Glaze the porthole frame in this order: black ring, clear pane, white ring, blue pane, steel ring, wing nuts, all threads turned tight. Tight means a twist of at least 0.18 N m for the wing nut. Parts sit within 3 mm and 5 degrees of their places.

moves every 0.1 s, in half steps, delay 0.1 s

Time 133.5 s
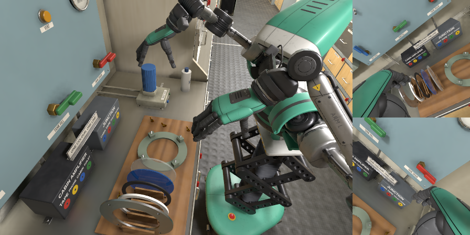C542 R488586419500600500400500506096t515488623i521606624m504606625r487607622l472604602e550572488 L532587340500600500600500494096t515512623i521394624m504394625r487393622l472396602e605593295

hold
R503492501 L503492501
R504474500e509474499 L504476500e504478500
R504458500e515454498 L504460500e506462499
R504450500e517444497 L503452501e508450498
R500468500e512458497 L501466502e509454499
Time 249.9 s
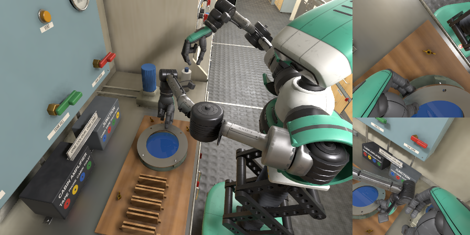C542 R523597447501597475400500496020t515529625i524564625m506564626r490541566l478539559e605591510 L497660416486558419490418443005t515461624i525441627m507442627r490457556l478458551e527602364

L504504507506502499500t500511500i500490498m499488498l500501503
L502508508508500498500i499491498m499490498r500502507l501502505
L502508508509500499500i498496498m499494498l501500503
L501510509509500499500m499499498r500499503l500500503
L502510508509500499500i499503499m500502499r500500502l500500502
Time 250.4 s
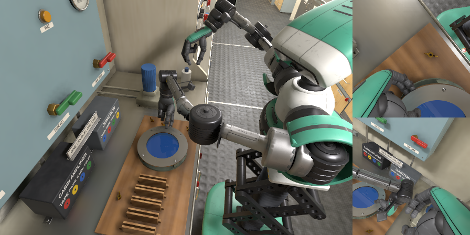C542 R523597447501597475400500496020t515529625i524564625m506564626r490541566l478539559e605591510 L498661417487562423489422439030t515473624i524427625m506427625r490459563l478460556e527603362

L503512510511500498500m500503500r500500502
L503512510511500498500i500505500m500504500l500500501
L503508512i500505500m500503500r500501501l501500501
L499504514503500498500i500503501
L500498512506500499500m500498501
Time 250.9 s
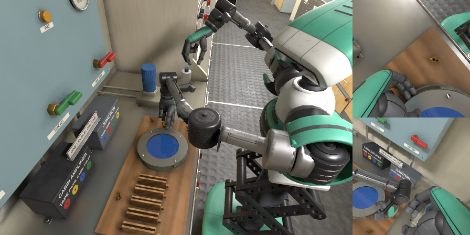C542 R524597447501597475400500496020t515529625i524564625m506564626r490541566l478539559e605591510 L499664419487568428488427433025t515473624i523432624m506434624r490459565l478460558e526605361

R498500501 L499492503509498499500i501500501l500501501
L500488493507500500500m500499501
L499490487504500500500m500500501
L499496487
L499498491
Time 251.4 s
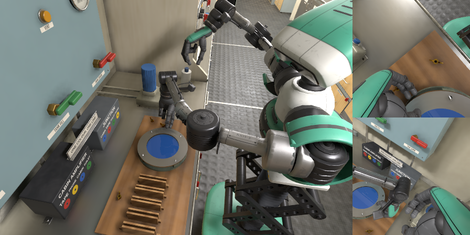C542 R523597447501597475400500496020t515529625i524564625m506564626r490541566l478539559e605591510 L499663420488572432487431429026t515473624i524433625m506432625r490460566l478461559e525605358

L499500494
hold
L501496502
L502488508502500499500i499501500e502488503
L502472511521500496500
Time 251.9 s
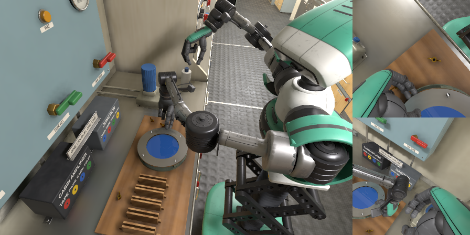C542 R523597447501597475400500496020t515529625i524564625m506564626r490541566l478539559e605591510 L498663419488572432487431429026t515473624i524432626m506432626r490460566l478461559e524605356

L501456509543500493500
L500446504552500490500
L502448503550500491500
L501468502532498495500
L499488503512498497500
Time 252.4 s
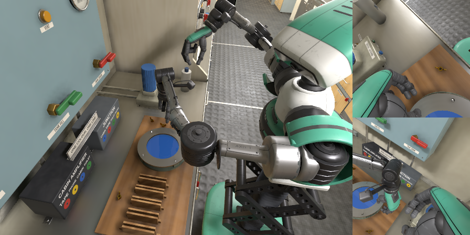C542 R523597447501597475400500496020t515529625i524564625m506564626r490541566l478539559e605591510 L499653422493591458484458411025t515473624i523433626m506432625r490460566l478461559e520604342

hold
L501500502
hold
L502488492
L503468482503498501500
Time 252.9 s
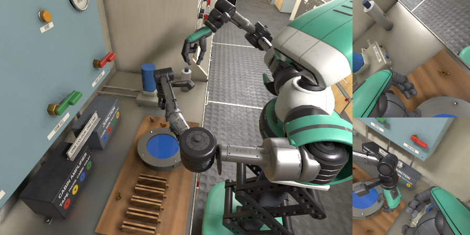C542 R523597447501597475400500496020t515529625i524564625m506564626r490541566l478539559e605591510 L499652423494593463484463409025t515473624i523433626m506432625r490460566l478461559e520605340

L507456458507494500500e495482445
L511454421510488501500
L514458391514484501500
L518462375516482500500
L520462371516482500500
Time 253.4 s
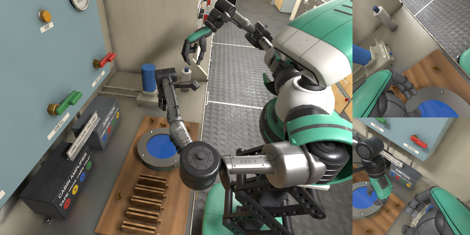C542 R523597447501597475400500496020t515529625i524564625m506564626r490541566l478539559e605591510 L501642409495595469491469405025t515473624i523433626m506432625r490460566l478461559e520602321

L520462371515480498500e553498356
L521462373515480498500e568492361
L520462371516480500500e584490368
L520464371516482500500e599490377
L519464369516482500500
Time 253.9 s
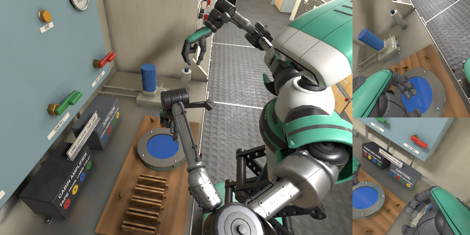C542 R523597447501597475400500496020t515529625i524564625m506564626r490541566l478539559e605591510 L506633377499599484507484402025t515473624i523433626m506432625r490460566l478461559e534602285

L519462374516482500500
L520464378515482498500
L517468394513484499500
L512476416511488498500
L507486446506492499500
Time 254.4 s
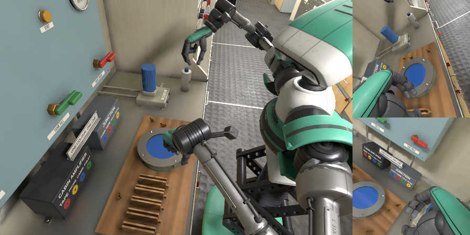C542 R523597447501597475400500496020t515529625i524564625m506564626r490541566l478539559e605591510 L511624347500600497522498403025t515473624i523433626m506432625r490460566l478461559e565597262

L503492475
hold
hold
L498500501
B500501501
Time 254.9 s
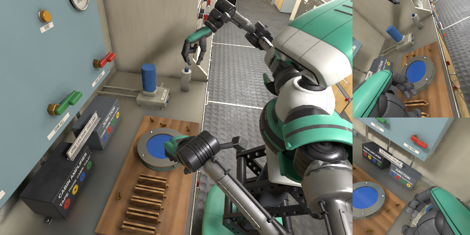C542 R523597447501597475400500496020t515529625i524564625m506564626r490541566l478539559e605591510 L512622341501600500526500403025t515473624i523433626m506432625r490460566l478461559e573595259

B501509506
B502522514
B503536523
B503543528
B503541527
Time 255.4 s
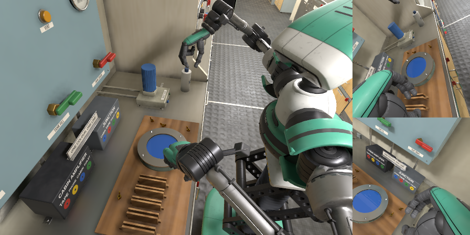C542 R519597439501597475400499493020t515529625i524564625m506564626r490541566l478539559e598591502 L512622332500600499529499404025t515473624i523433626m506432625r490460566l478461559e574595251

B503530519
B502514509
hold
hold
hold
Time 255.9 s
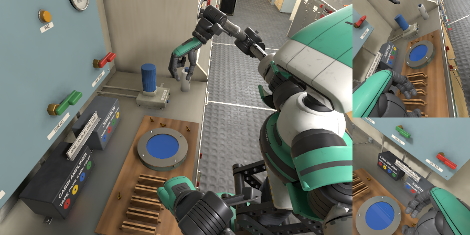C542 R512597418503597476401500487020t515529625i524564625m506564626r490541566l478539559e587591489 L510623311501600501535500406025t515473624i523433626m506432625r490460566l478461559e578595237

hold
hold
hold
hold
hold
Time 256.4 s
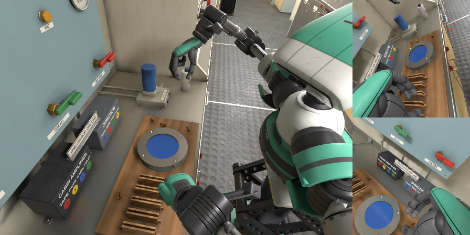C542 R512597419503597476401500487020t515529625i524564625m506564626r490541566l478539559e587591489 L511622312501600500535500406025t515473624i523433626m506432625r490460566l478461559e578595237

hold
hold
hold
R502500492496498498500
R505502485490498495500
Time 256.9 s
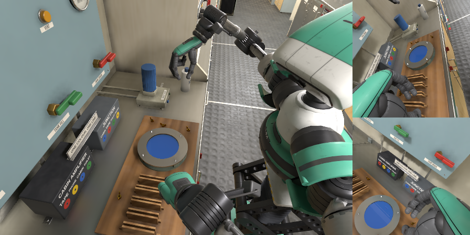C542 R512597419503597475401500487020t515529625i524564625m506564626r490541566l478539559e588591489 L511622312501600500535500406025t515473624i523433626m506432625r490460566l478461559e578595237

R510504473483496491500
R511506461475494489500
R517504447467492485500
R521498438460492480500
R525490433451494473500
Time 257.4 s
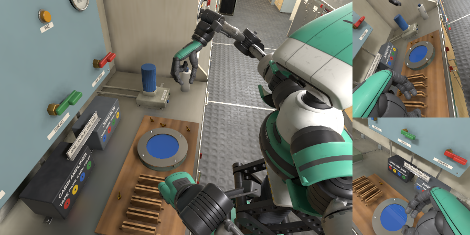C542 R515598411512591460402506482020t515529625i524564625m506564626r490541566l478539559e587592489 L511622312501600500535500406025t515473624i523433626m506432625r490460566l478461559e578595237

R528484430444494469500
R528474430438496463500
R526460431432498457500
R520446436427502448500
R513434448423504442500
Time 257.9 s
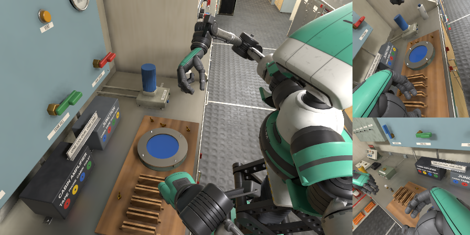C542 R523591392536554424407522471020t515529625i524564625m506564626r490541566l478539559e585597489 L511622312501600500535500406025t515473624i523433626m506432625r490460566l478461559e578595237

R497426464418508435500
R480422482416512427500
R457426503415514418500
R436436522416516411500
R415454542416518404500e503532498
